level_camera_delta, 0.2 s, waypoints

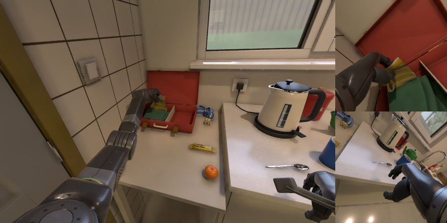R 325 373 177, 15 97 19, 61 -24 75, 49, tips 15 15 124, 24 79 125, 6 79 125, -10 40 66, -21 39 60. L -90 396 841, 14 86 49, -25 51 -82, 0, tips 16 -42 123, 24 -57 125, 6 -57 125, -10 -43 56, -22 -42 51. Base. Head 42 26. Camera 1356, -3 50 86, 100 6 0

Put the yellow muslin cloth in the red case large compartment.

R501500500500500500499t500500500i500499500m500499500r500500500l500500500 L497506490501500499499t501487495i498508497m499507497r500501500l501500501 B500500499 E498500
